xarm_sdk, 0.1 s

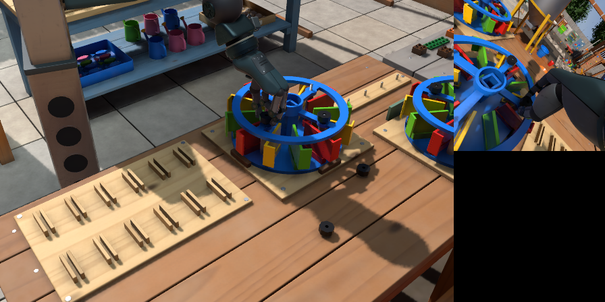R 298 -463 109, 0 0 -100, 44 -90 0, 13, tips 15 26 124, 15 63 126, 7 45 63. Base. Camera -53 -1188 680, 26 72 -64, 94 -34 0
arm.set_servo_cartesian([297.8, -462.6, 109.2, -180.0, 0.2, 25.8])
arm.set_gripper_position(114)
arm.move_thumb(15.1, 25.9, 124.1)
arm.move_index(15.2, 62.9, 125.5)
arm.move_middle(6.9, 44.6, 63.1)
base.move(0.0, 0.0, 0.0)

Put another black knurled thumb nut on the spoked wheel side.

arm.set_servo_cartesian([297.7, -463.3, 109.0, -180.0, 0.2, 25.8])
arm.set_gripper_position(117)
arm.move_thumb(15.3, 24.5, 124.1)
arm.move_index(15.6, 63.9, 125.3)
arm.move_middle(6.9, 44.2, 63.4)
